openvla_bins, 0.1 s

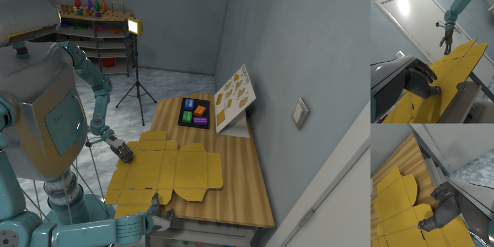R -80 298 824, 2 -34 94, 56 78 27, 74, tips 15 2 124, 21 92 125, 4 91 125. L -273 172 1041, 45 86 23, -70 17 70, 19, tips 16 -30 124, 21 -64 125, 4 -65 125. Base. Camera 818, 9 -78 -62

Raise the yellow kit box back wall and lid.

131 128 128 137 135 135 198 128 128 128 128 128 128 128 128 128 127 129 129 128 128 128 53 128 128 128 128 128 128 128 128 128 128 128 128
